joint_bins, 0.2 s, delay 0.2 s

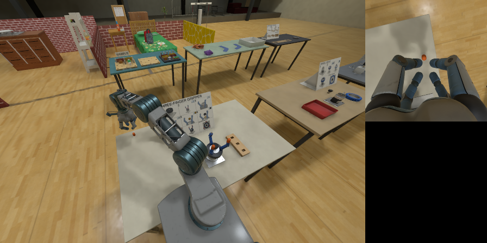R joints -1 -26 53 58 1 62 84, 707 247 114, 10 4 -99, 54 -84 2, 32, tips 0 -26 158, 25 0 157, 0 25 158, -25 0 158. Torso joints 589. Base. Head -24 47. Camera 14 132 781, 63 -28 -73, -40 -92 0

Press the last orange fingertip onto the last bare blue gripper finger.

125 132 135 121 129 130 127 50 128 128 128 128 128 128 128 128 128 128 128 128 128 128 128 128 128 128
